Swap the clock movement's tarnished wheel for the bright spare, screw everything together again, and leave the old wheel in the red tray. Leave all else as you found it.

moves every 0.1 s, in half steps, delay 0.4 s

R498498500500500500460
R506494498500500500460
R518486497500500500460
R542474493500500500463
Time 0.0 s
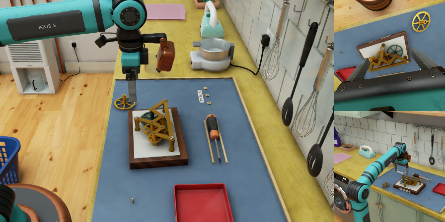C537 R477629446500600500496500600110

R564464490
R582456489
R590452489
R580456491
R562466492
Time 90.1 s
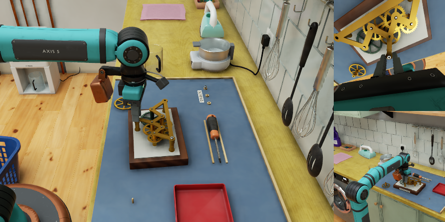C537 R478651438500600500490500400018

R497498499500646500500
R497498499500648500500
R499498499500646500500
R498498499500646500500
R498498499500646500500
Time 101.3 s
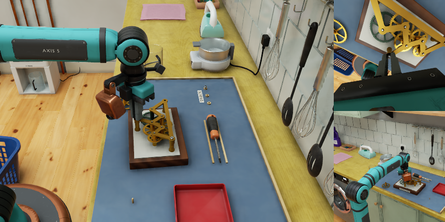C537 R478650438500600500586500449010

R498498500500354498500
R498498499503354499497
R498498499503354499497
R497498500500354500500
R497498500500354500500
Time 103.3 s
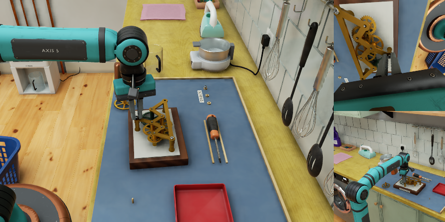C537 R478650438500600500413500451010

R497498499500422500500
hold
hold
R498498500498524500500
R498498500498566500500
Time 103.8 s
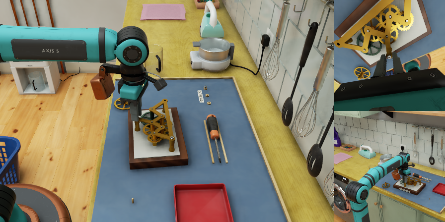C537 R478650438500600501482501402018

R498498500500608500500
R498498500500630500500
R497498499500638500500
R497498499500638500500
R499498499500640500500
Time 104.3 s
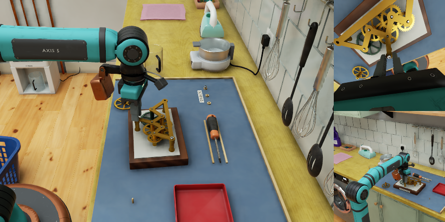C537 R478650438500600500463500407018

R497496501501640498500
R498496499500640500500
R498498500500640500500
R498498500500638500500
R498498500500638498500
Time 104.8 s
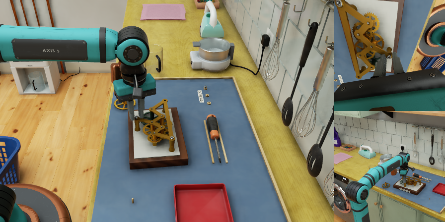C537 R478650438500600500402500479018

R498498501499638498500
R497498499499640498500
R499498499500640500500
R498498499500640500500
R498496499500638500500
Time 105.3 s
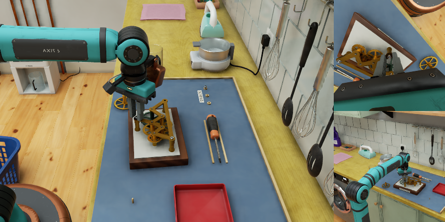C537 R478650438500600500429500570018

R498498502500638500500
R498498500500638500500
R498498500500640500500
R497498499500640500500
R497498499500640500500
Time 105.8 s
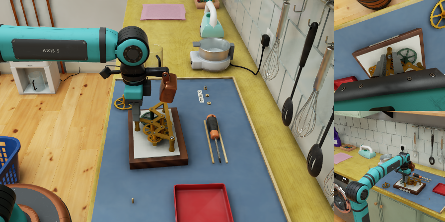C537 R478650438500600500520500598018

R497498500500640500500
R498498499499638502500
R500498500497638501500
R500498500498638502500
R498498500500640500500
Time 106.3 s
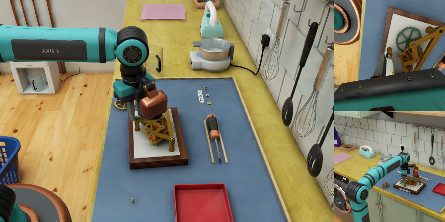C537 R478650438500600501593500536018

R498498500500640500500
R497498499500616500500
R498498501500574500500
hold
hold
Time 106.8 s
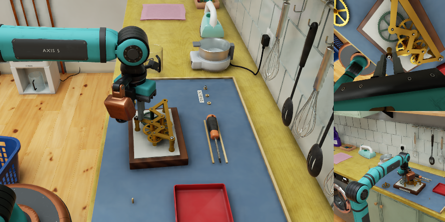C537 R478650438500600500582500442018

hold
hold
R498498499500498500490
hold
hold
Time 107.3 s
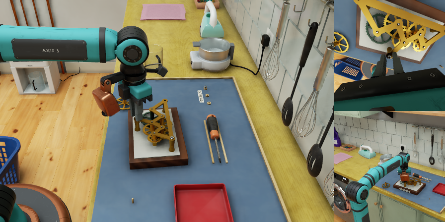C537 R478650438500600500559500419018

R498498499500500500500
R498498499500478500497
R497496500500436500497
R497496500500394500497
R497496500500370500497
R497498500500364500497
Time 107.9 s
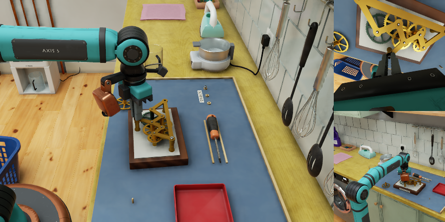C537 R478650438500600500561500420010

R497498499500362500497
R498498499499362498497
R498496500500362498497
R498496500500362498497
R498496499500362500497
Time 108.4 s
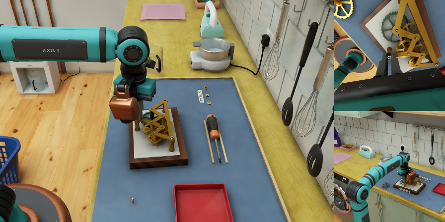C537 R478650438500600500600501492010

R498498499500362500497
R498498499500362500497
R497498500502362499497
R497496499502362499497
R498496501500362500497
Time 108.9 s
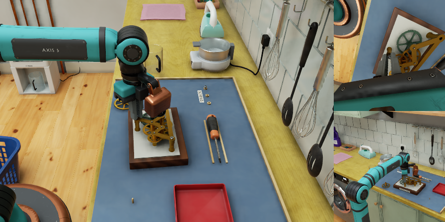C537 R478650438500600500562500579010

R498496500500362500497
R498498500500362500497
R498498499500362500497
R498498499500362500497
R498496499500362500497
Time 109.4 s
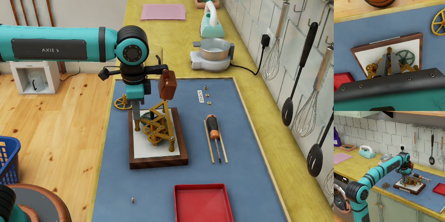C537 R478650438500600500469500595010

R497496500500364500497
R497496499500364500497
R498498501500362500497
R500498500500362500497
R500498500500362502497
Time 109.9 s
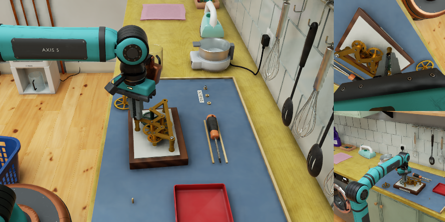C537 R478650438500600500404500527010

R498496499500362500500
R498498499500386500497
R497498500500428500497
R497498500500468500497
R498498501500492500497
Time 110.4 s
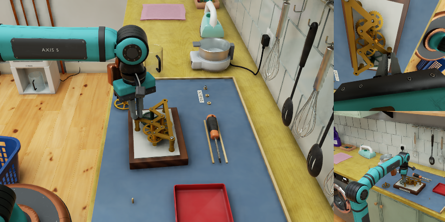C537 R478649438500600500424500435010

R497498499500498500497
R497498499500500500497
R497498499500500500497
R499496498500502500497
R500484500500502500497
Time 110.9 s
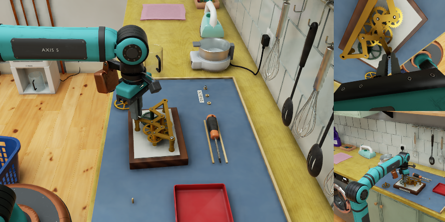C537 R478649438500600500449500414010

R502472503500504500497
R519460519500520500497
R538458540500544500497
R568468566500572500497
R586482586500592500497
R599494596500604500497
R602496600500610500497
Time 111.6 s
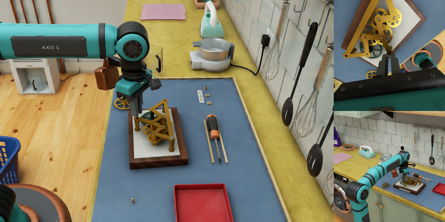C537 R480645439500600500444500417010

R602498601501610498497
R602498599501610498497
R602498601500610498497
R603498601502612498497
R603498599502612498497
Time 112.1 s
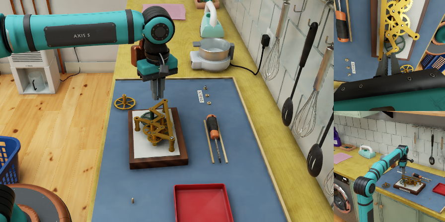C537 R498642457500600500405499470010

R602498600502610500497
R601502598500610500497
R599510596500606500497
R584534580500592500497
R565562562501570498500
